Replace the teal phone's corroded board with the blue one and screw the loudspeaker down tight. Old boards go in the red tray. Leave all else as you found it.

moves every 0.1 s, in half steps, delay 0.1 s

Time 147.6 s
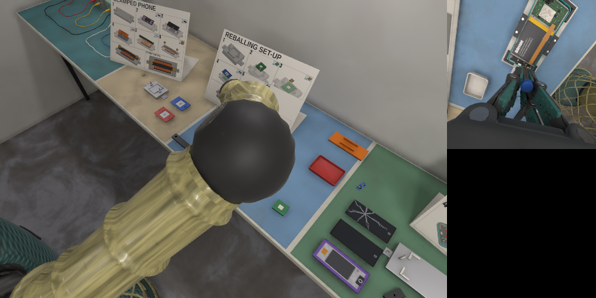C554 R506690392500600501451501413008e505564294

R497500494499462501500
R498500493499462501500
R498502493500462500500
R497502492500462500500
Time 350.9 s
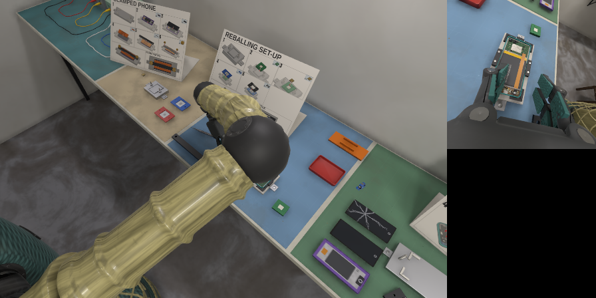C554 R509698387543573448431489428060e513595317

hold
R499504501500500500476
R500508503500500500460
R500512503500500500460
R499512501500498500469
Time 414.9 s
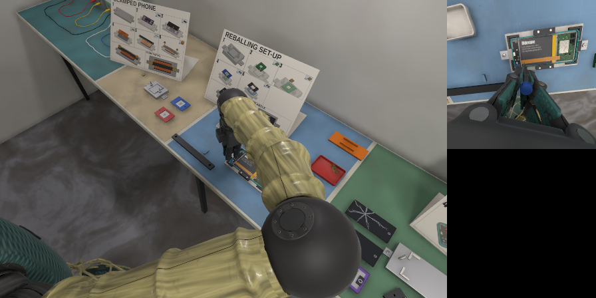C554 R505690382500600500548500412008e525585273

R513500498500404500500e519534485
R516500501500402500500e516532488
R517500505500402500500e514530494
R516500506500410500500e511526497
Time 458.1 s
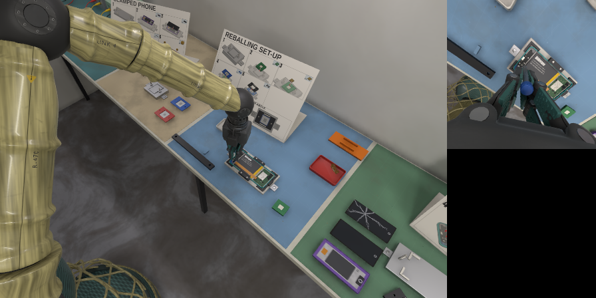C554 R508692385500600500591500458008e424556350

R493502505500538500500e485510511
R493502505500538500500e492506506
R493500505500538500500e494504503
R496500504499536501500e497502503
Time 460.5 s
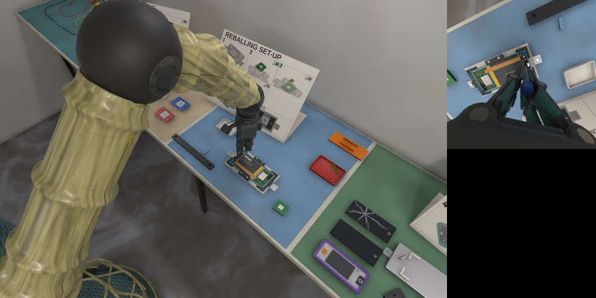C554 R516691391500600500475500597008e473548318

R485498519503386500500
R484498515501384499500e563526458
R481500509500384500500
R479500505500386500500
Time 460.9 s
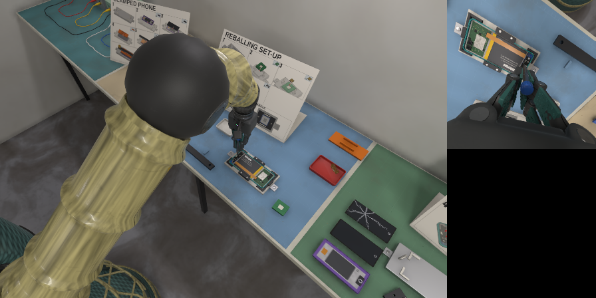C554 R513691395500600500405500533008e490555307

R479500502501386501500
R477500498501384501500e559538459
R479500494500384500500e558540458
R480500490500386500500e552538458
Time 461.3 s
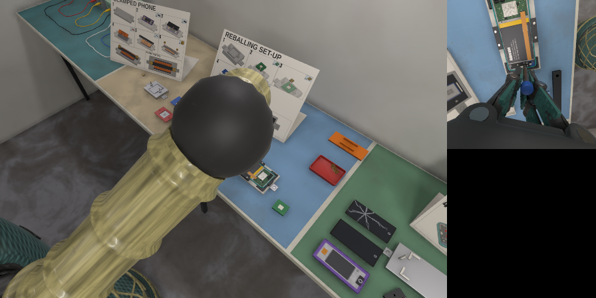C554 R508691395500600500414500449008e502562298

R482500484500386500500e551540457
R487498482500384500500e551542457
R492498479501384501500
R498500479500386503500
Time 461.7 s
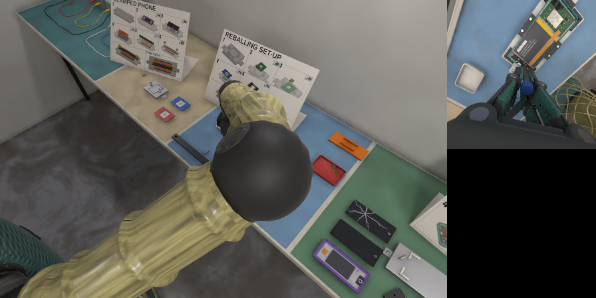C554 R505691391500600500484500401008e513571288

R501500479500386500500
R503500481500388500500e538544462
R508500483500392500500e537546463
R512500484500394500500e531542466
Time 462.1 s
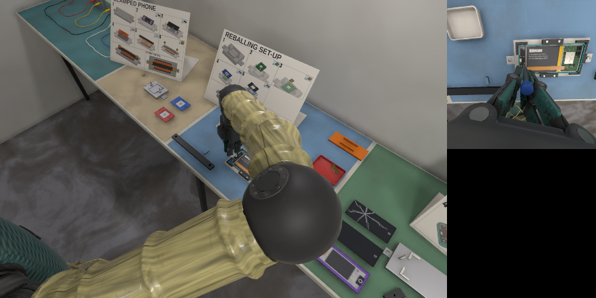C554 R507691387500600500563500423008e521580280

R514500488500396500500e526538472
R515500492500398500500e527544476
R513498495500420500500e525544479
R507500495500458500500
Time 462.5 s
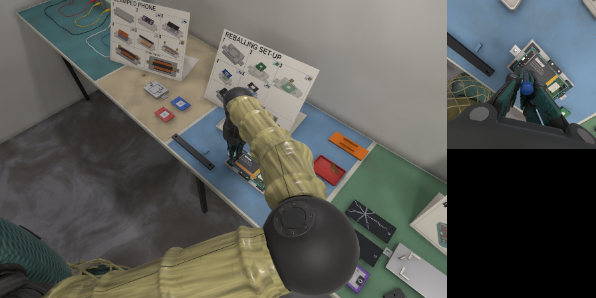C554 R510691385500600500599500483008e526589274

R501500499
hold
hold
hold
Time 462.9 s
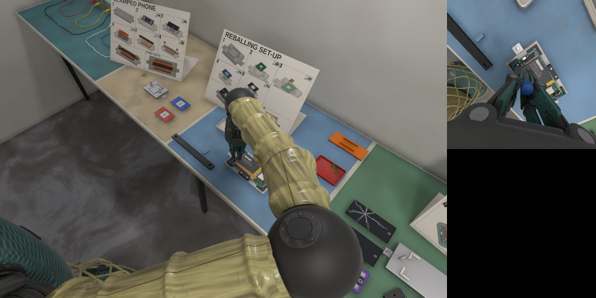C554 R510691384500600500599500489008e527590273

hold
R499502501
R499504501
R500504500
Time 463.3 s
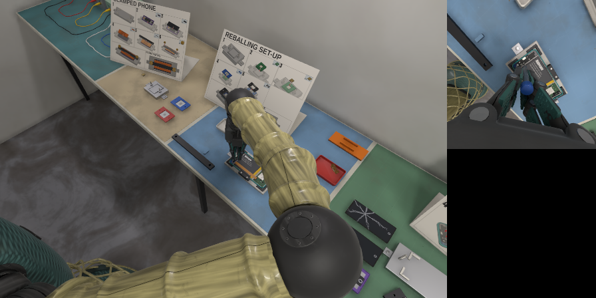C554 R510691385500600500599500488008e527590274

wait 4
R499500499
hold
hold
hold
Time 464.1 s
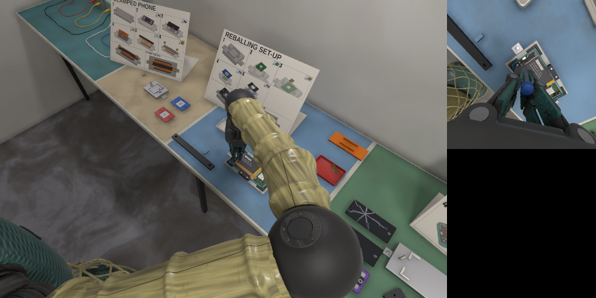C554 R510692384500600500599500488008e527590273

R497498500
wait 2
R499498499500502500500
R497500500500514500500
R493502502500530500500
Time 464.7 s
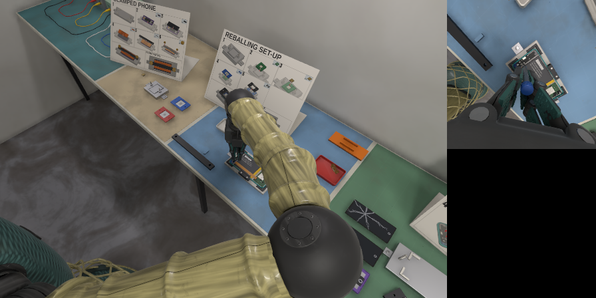C554 R510691384500600500599500484008e527589273

R492502503500536500500
R492502503499538501500
R492502503499540501500
R492502503500540500500
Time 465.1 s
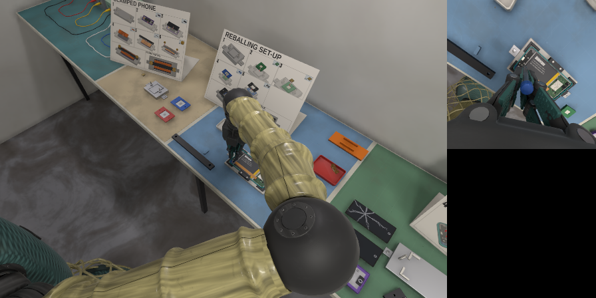C554 R508691385500600500590500457008e525586276

R492502503500538500500
R492502503500538500500
R493500502500538500500
R494500503499538501500
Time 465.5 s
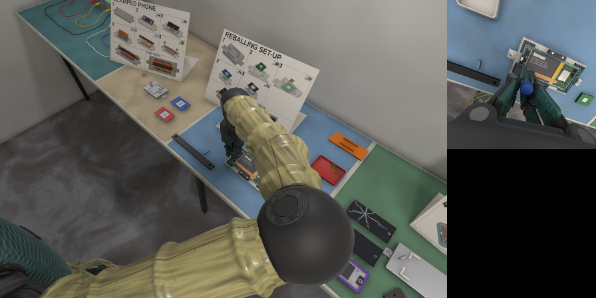C554 R507692386500600501574500433008e523583278

R495500506499538501500
R496500507500538500500
R496502507499538499500
R496500507499538499500
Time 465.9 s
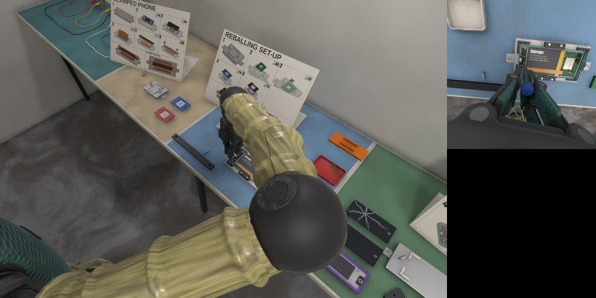C554 R506692387500600500552500414008e520579281

R495500509500538500500
R496500507500538500500
R496500507500538500500
R499500507500538500500
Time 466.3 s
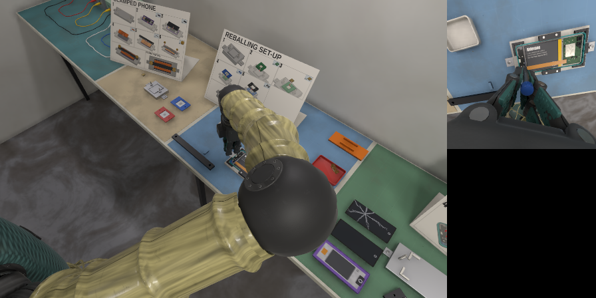C554 R505692388500600500525500403008e517575284

R499500507500538500500
R499500507500538500500
R499502507500538500500
R499502507500538500500
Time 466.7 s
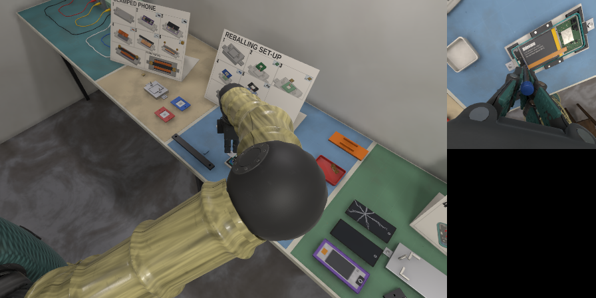C554 R505692390500600500496500400008e513572288

R499502507500538500500
R502502507500538500500
R502502507500538500500
R502502507500538500500
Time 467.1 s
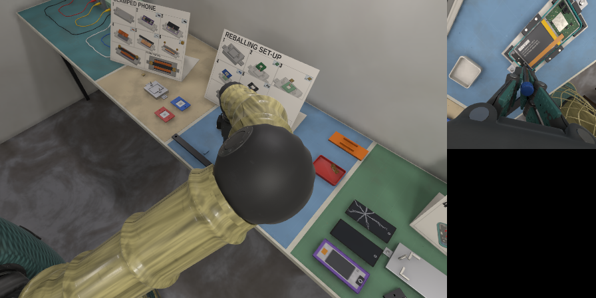C554 R506692391500600500471500404008e511569290

R502502507500538500500
R505500507500538500500
R505500507500538500500
R503502506500538500500
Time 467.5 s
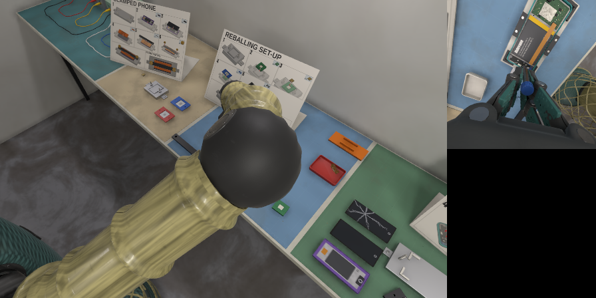C554 R506692393500600500442500419008e506565295

R503502506500538500500
R503502506500538500500
R506502505500538500500
R507502504500538500500
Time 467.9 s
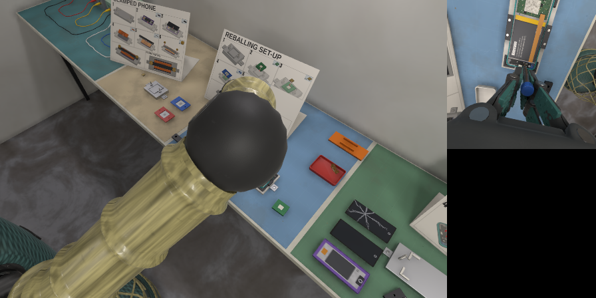C554 R507692394499600500421499439008e502562298

R506502503499538499500
R506502503499538499500
R504502504500538500500
R506500503501538499500
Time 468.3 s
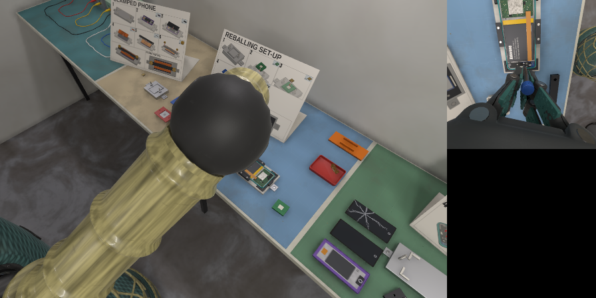C554 R509692395499600499407499464008e497560302

R507502501501538499500
R507502501500538500500
R507502501500538500500
R507500501500538500500
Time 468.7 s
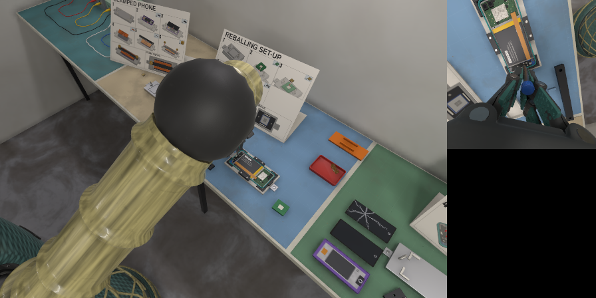C554 R510692395500600500400500493008e493557305

R507502501500538500500
R506502500500538500500
R507502498500538500500
R507502498501538499500
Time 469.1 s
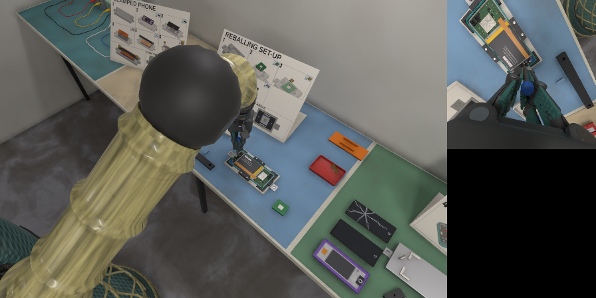C554 R512692395499600500402499522008e489555308

R507502498500538497500
R506502497499536499500
R503502497500524500500
hold
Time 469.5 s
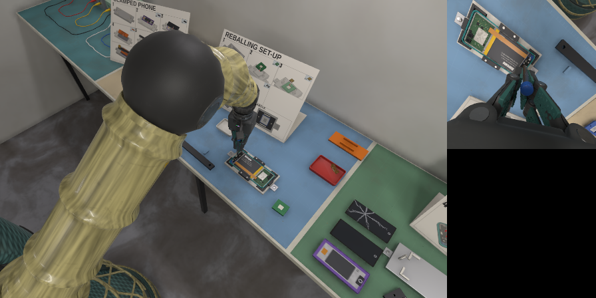C554 R513692395500600500411500545008e485553311

hold
hold
R500502500500506500500
R503502497500522500500
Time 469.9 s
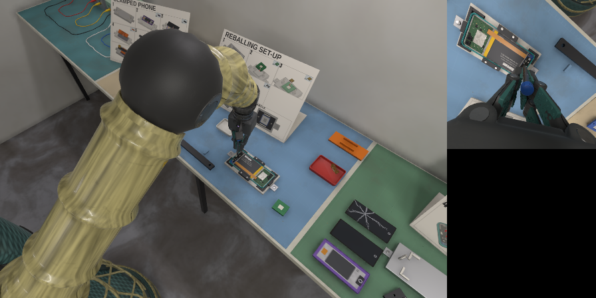C554 R513692395500600500412500548008e484553311

R506502497500532500500
R504502496500536500500
R504502496500538500500
R505502494499538499500
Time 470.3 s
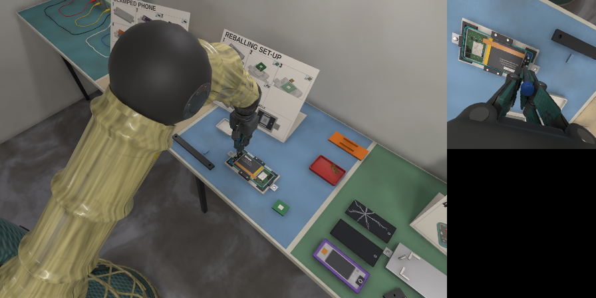C554 R515692394499600500428499569008e480552314

R503502494499538499500
R503502494500538500500
R504502493500538500500
R504502493500538500500
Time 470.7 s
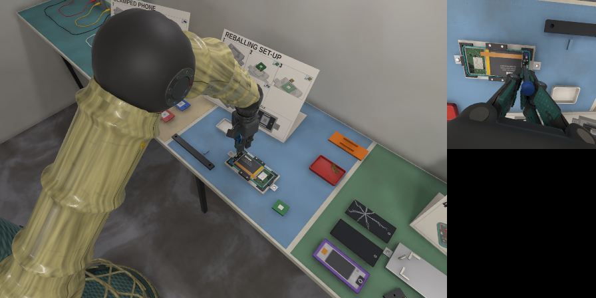C554 R516692393499600500450499587008e475550317

R501502493499538499500
R501502493499538499500
R501502493500538500500
R501502493501538499500
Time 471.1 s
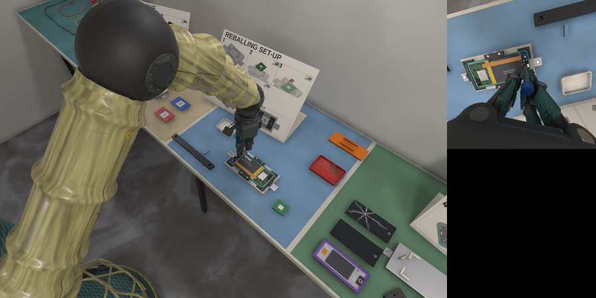C554 R516692391499600500478499597008e470549320

R500502492499538499500
R498502493499538499500
R498502493499538499500
R500502492500538500500
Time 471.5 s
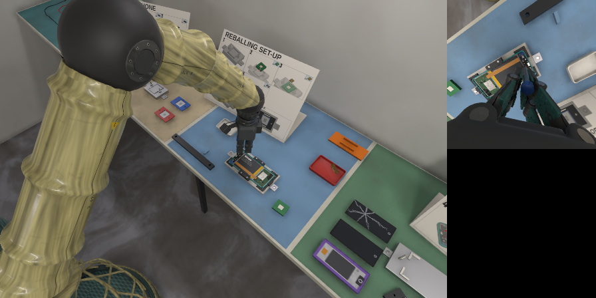C554 R516692390500600500507500600008e465548324

R500502492500538500500
R497502492499536499500
R495502493499536499500
R495502493499538499500
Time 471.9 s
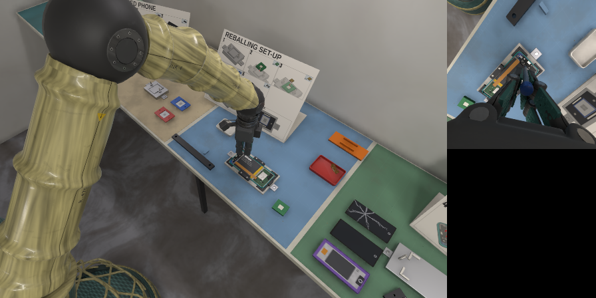C554 R516692388500600500531500595008e461548326

R495502493500538500500
R495502493500538500500
R494502495499538499500
R494502495497538500500
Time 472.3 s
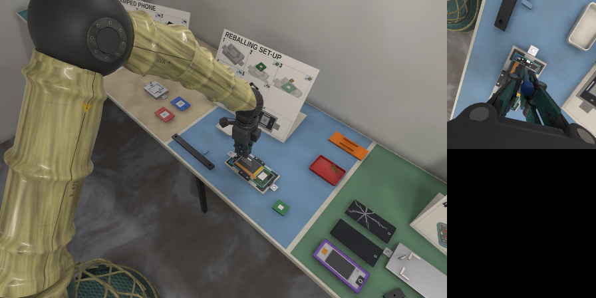C554 R515692386500600501560499580008e453548330

R494502495497538500500
R494502495500538500500
R494502495500538500500
R493502496499538499500
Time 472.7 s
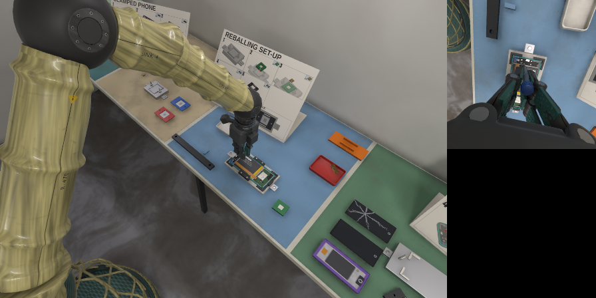C554 R514692385500600501581500559008e448548334

R493502496499538499500
R493502496499538499500
R493502496499536501500
R491502498499538501500
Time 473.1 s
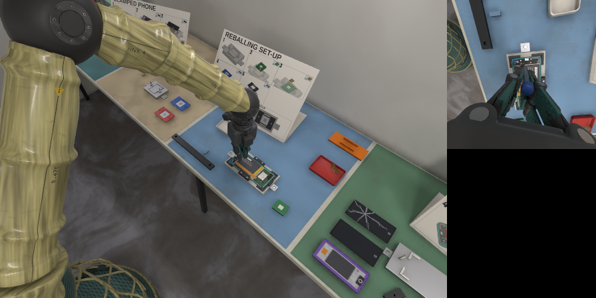C554 R513692385500600501594500534008e442549338

R491502498499538499500
R490502499499538499500
R492502500500538500500
R492502500499536501500
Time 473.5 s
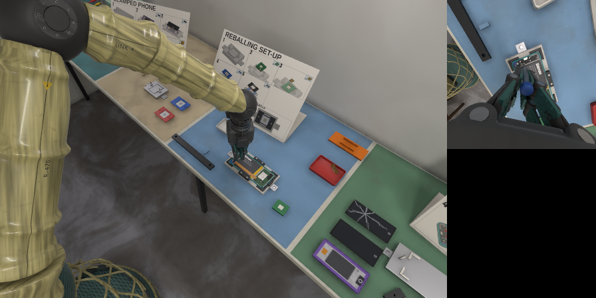C554 R511692384500600501600500505008e435551342

R492502500499536501500
R492502500500538500500
R492502500499538499500
R492500500497538500500
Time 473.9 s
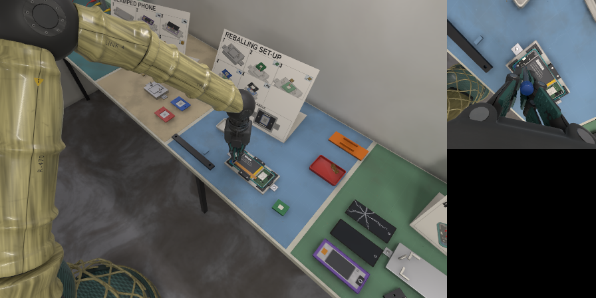C554 R509692385501600501597500477008e429554346

R492500503499538501500
R492502503500538500500
R493502502500538500500
R493502505500538500500
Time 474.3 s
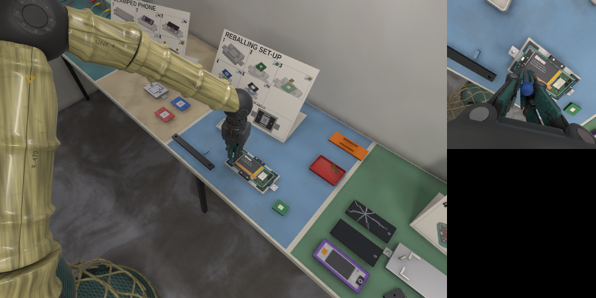C554 R508692385501600500588500453008e424556349

R493502505499538501500e485510513
R493502505499538501500e495504506
R496502504500530500500
R497502503500514500500
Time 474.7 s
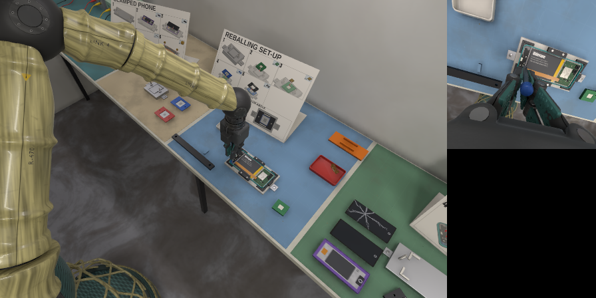C554 R507692386500600500570500429008e420559352

hold
hold
R500496500500500500500e505494494
R501494499500492500500e516484485
